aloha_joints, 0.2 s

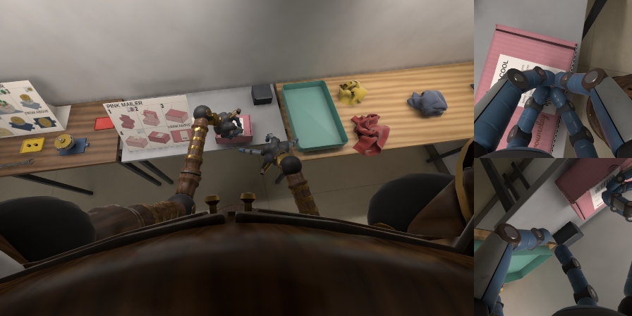R joints -19 -31 7 124 -1 -49 6, 499 -189 175, 69 10 -72, 71 10 69, 16, tips 0 -18 178, 146 0 158, 0 17 179, -146 0 157. L joints -37 9 28 85 29 -78 66, 624 -43 114, 14 -57 -81, -55 -73 42, 8, tips 0 15 179, 13 5 178, 6 -12 177, -10 -6 177. Torso joints 604. Base. Camera 90 -5 1043, 37 -2 -93, -6 -100 0
[-0.654, 0.151, 0.481, 1.485, 0.512, -1.368, 1.159, 0.04, 0.000, 0.015, 0.179, 0.013, 0.005, 0.178, 0.006, -0.012, 0.177, -0.010, -0.006, 0.177, -0.338, -0.536, 0.128, 2.162, -0.009, -0.863, 0.113, 0.08, 0.000, -0.018, 0.178, 0.146, 0.000, 0.158, 0.000, 0.017, 0.179, -0.146, 0.000, 0.157, 0.604, 0.000, 0.000, 0.000]

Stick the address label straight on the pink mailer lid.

[-0.656, 0.137, 0.481, 1.508, 0.510, -1.369, 1.172, 0.05, 0.000, 0.020, 0.179, 0.016, 0.007, 0.178, 0.005, -0.016, 0.178, -0.015, -0.009, 0.178, -0.338, -0.537, 0.128, 2.162, -0.010, -0.863, 0.113, 0.13, 0.000, -0.025, 0.178, 0.146, 0.000, 0.158, 0.000, 0.025, 0.179, -0.146, 0.000, 0.157, 0.604, 0.000, 0.000, 0.000]
